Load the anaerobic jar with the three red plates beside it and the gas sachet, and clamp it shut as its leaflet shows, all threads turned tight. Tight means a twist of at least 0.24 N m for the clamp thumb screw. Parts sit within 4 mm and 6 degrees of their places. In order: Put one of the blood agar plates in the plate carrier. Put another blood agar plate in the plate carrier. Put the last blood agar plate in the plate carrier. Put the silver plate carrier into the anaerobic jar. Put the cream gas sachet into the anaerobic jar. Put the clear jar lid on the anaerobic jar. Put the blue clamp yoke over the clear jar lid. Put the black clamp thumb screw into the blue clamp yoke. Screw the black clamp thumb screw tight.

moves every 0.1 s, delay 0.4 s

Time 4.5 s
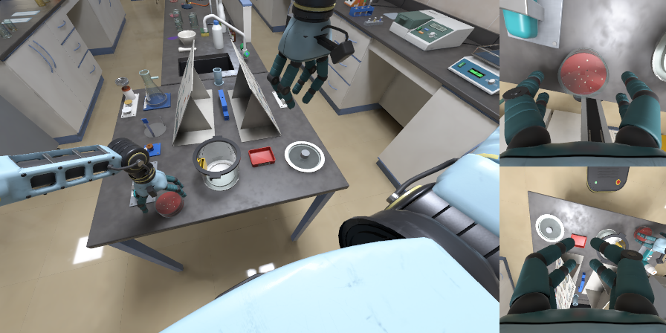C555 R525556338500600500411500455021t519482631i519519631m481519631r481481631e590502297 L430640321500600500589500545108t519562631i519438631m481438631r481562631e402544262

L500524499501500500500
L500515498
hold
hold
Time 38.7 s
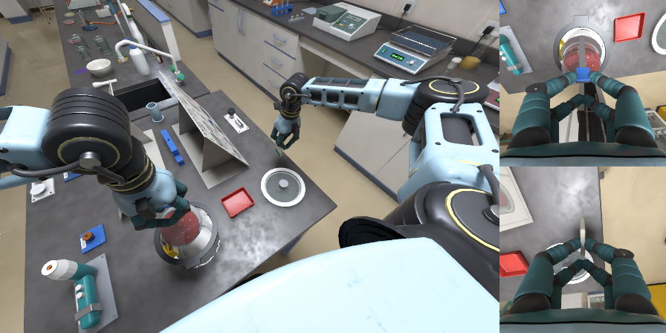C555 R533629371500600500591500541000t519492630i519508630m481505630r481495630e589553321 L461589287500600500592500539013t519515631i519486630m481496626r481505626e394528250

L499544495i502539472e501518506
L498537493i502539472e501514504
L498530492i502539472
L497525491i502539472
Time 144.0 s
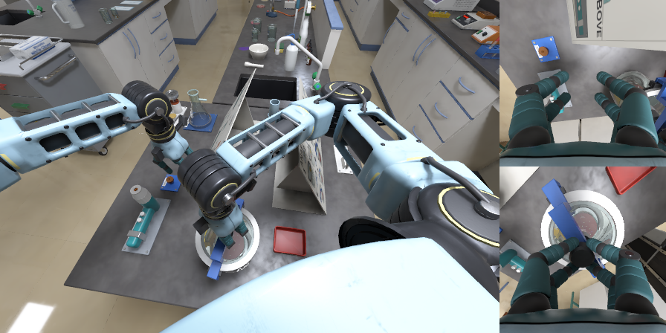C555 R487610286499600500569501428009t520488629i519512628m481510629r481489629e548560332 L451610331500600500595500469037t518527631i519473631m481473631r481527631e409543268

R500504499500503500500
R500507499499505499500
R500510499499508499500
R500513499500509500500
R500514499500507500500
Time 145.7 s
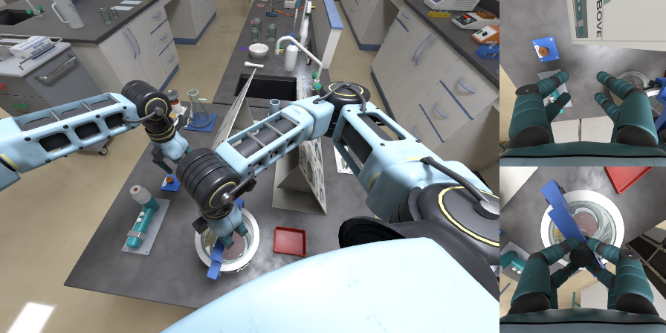C555 R487610286500600500568500427008t520488628i519513629m481510628r481489629e548561331 L451610330500600500595500469037t518527631i519473631m481473631r481527631e409543268

R499500501500500500500
hold
hold
R500501500
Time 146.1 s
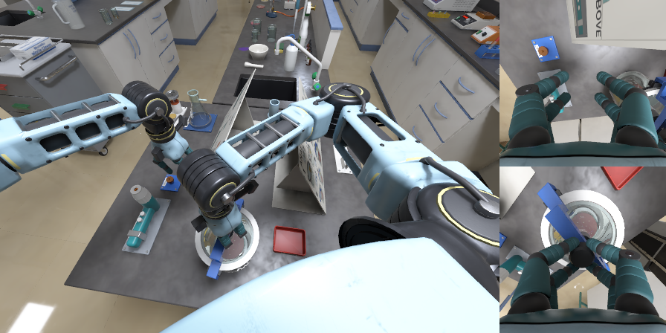C554 R487610287499600501562501422008t520488628i519512628m481510628r481489628e548561332 L451610331500600500595500468037t518527631i519473631m481473631r481527631e409543269

hold
hold
R500503500500502500500
R500506500500504500500
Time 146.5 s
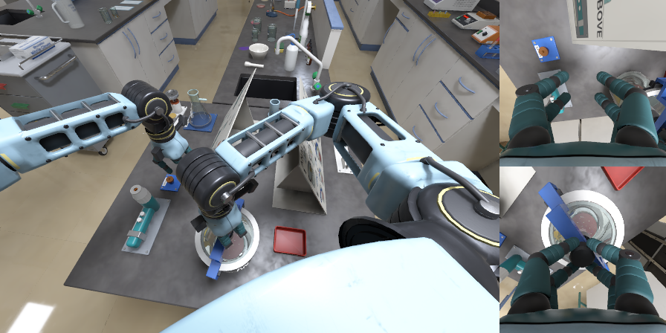C555 R487609286500600500563500422008t520488628i519513629m481510628r481489629e548561331 L451610331500600500595500469037t518527631i519473631m481473631r481527631e409543268

R500509500500507500500
R500513500500509500500
R500514500500509500500
hold
hold
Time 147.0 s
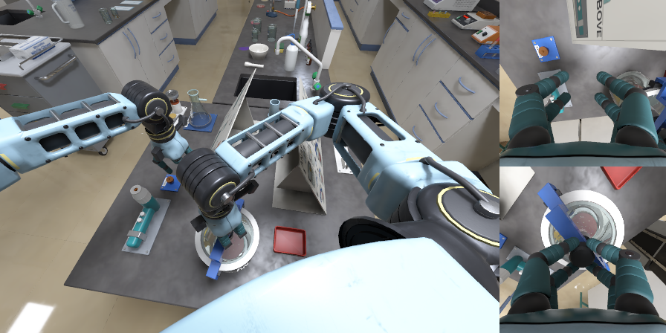C555 R487610287500600500561501421008t520488628i519513629m481510628r481489629e548561331 L451610331500600500595500469037t518527631i519473631m481473631r481527631e409543268

R499500500500499500500
hold
hold
R500501500
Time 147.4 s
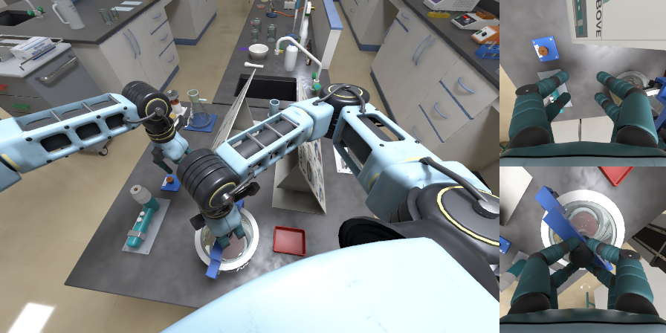C554 R487610287499600501555501417008t520488628i519512628m481510628r481489628e548562332 L451610331500600500595500469037t518527631i519473631m481473631r481527631e409543269

hold
R500502500500502500500
R500505500500504500500
R500508500500506500500
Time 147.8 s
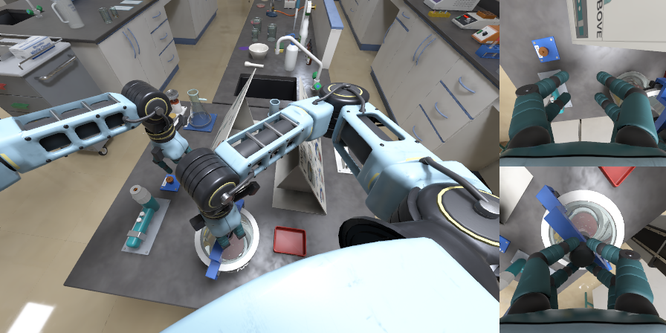C555 R487609286499600501557501418008t520488628i519513629m481510628r481489629e548561331 L451610330500600500595500469037t518527631i519473631m481473631r481527631e409543268

R500511500500509500500
R500513500500509500500
R500514500
R500513500499504499500
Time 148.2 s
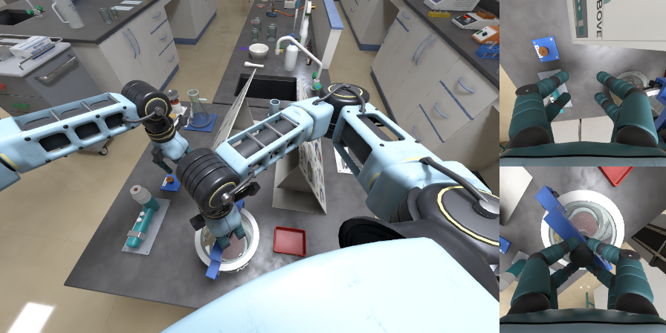C555 R487610286499600501555501417008t520488628i519513629m481510628r481489629e548561331 L451610330500600500595500469037t518527631i519473631m481473631r481527631e409543268

R500500500500499500500
hold
hold
R500501500
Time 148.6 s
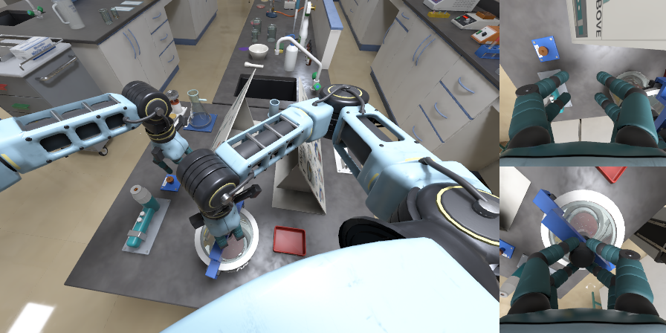C554 R487610287499600501549501413008t520488628i519512628m481510628r481489628e548562332 L451610331500600500595500469037t518527631i519473631m481473631r481527631e409543269

hold
R500502500500502500500
R500505500500504500500
R500508500499506499500
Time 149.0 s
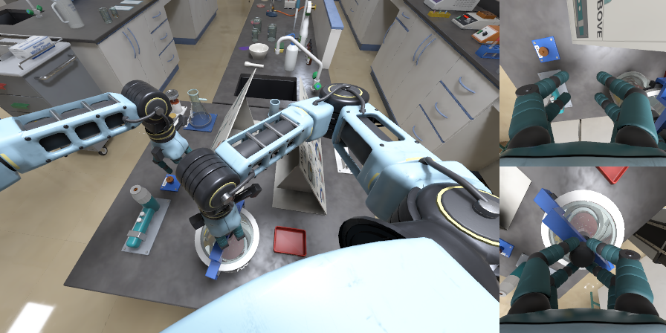C555 R487609286499600501551501414008t520488628i519513629m481510628r481489629e548561331 L451610330500600500595500469037t518527631i519473631m481473631r481527631e409543268

R500512500499509500500
R500513500500509500500
R500513500500507500500
R500500500500500500500
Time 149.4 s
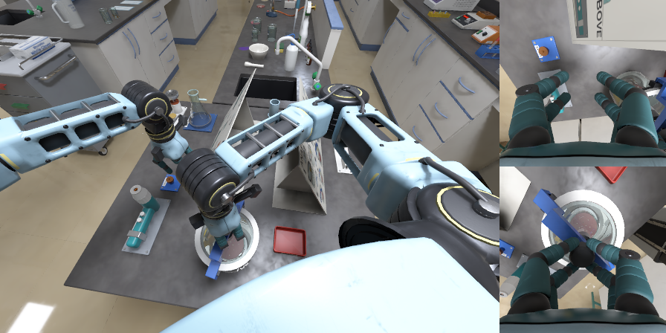C555 R487610286499600501549501413008t520488628i519512629m481510628r481489629e548562331 L451610330500600500595500469037t518527631i519473631m481473631r481527631e409543268

hold
hold
R500501500
hold
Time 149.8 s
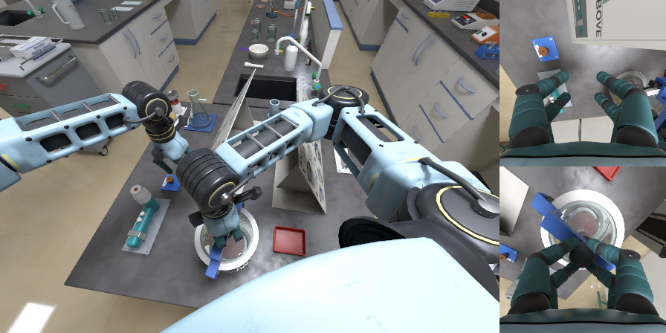C554 R486610287499600501543501410008t520488628i519512628m481510628r481489628e548562332 L451610331500600500595500468037t518527631i519473631m481473631r481527631e409543269

hold
R500503500500502500500
R500506500500504500500
R500510500500507500500
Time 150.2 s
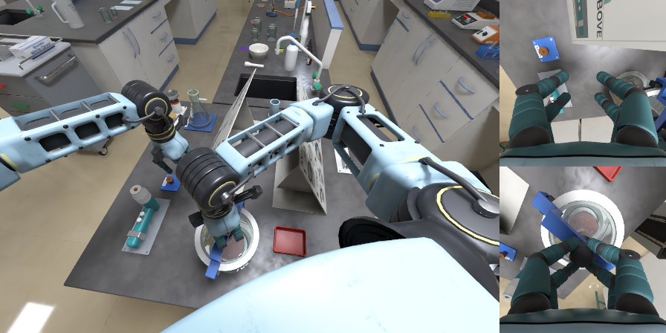C555 R487609286499600500545500411008t520488628i519513629m481510628r481489629e548562331 L451610330500600500595500469037t518527631i519473631m481473631r481527631e409543268

R500513500500510500500
R500514500500509499500
hold
R499500500500499500500
hold
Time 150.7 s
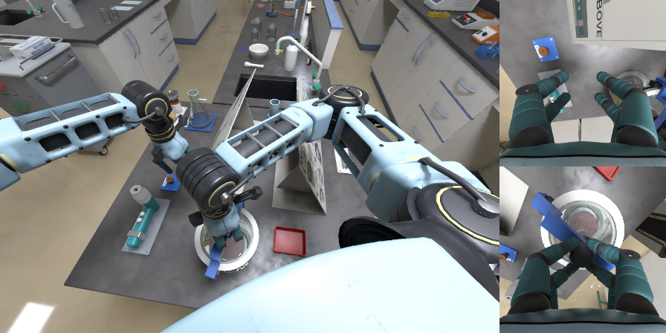C555 R487610287499600500542500409008t520488628i519512628m481510628r481489629e548562331 L451610331500600500595500469037t518527631i519473631m481473631r481527631e409543268

hold
R500501500
hold
hold
